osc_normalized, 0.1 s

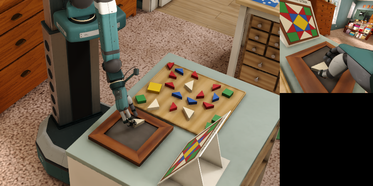R 621 -40 50, 36 37 -85, 75 -66 3, 40, tips 15 19 124, 23 75 125, 6 74 125. Base. Camera 1789 -756 1352, -64 41 -65, 51 86 4

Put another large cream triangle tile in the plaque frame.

[0.015, -0.021, 0.021, -0.118, 0.019, 0.103, -0.29, 0.000, 0.000, 0.000, 0.000, 0.000, 0.000, 0.000, 0.000, 0.000, 0.000, 0.000, 0.000]
